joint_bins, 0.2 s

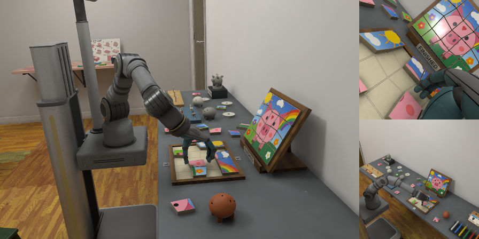R joints 56 36 -16 73 49 70 -92, 355 -416 32, 0 1 -100, 99 12 0, 54, tips 13 4 105, 20 72 106, 5 71 105. Torso joints 349. Base. Camera 259 -1147 420, 6 94 -33, 100 -8 -5

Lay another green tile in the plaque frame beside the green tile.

121 121 130 128 123 133 133 176 127 130 128 128 128 128 128 128 128 128 128 128 128
